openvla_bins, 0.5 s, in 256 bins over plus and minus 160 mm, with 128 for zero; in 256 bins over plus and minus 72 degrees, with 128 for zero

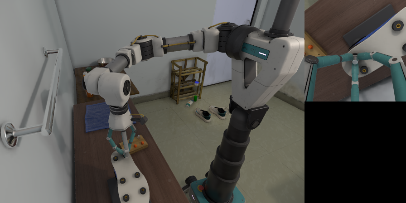R -106 199 669, 1 84 54, -64 42 -65, 11, tips 0 -12 198, 10 5 199, -11 6 198. Base. Camera 701, 0 -84 -54

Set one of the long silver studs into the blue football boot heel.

128 129 128 128 207 179 0 128 128 128 128 128 128 128 128 128 128 128 128
